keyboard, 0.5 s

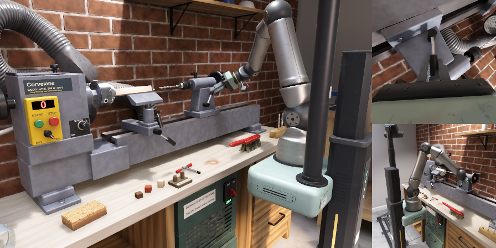R 138 151 1384, -85 49 18, -45 -51 -74, 19. Base. Camera 451, 0 23 97, 100 1 0

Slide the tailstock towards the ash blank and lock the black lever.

> a22 r9 s22 i17 l18 x19
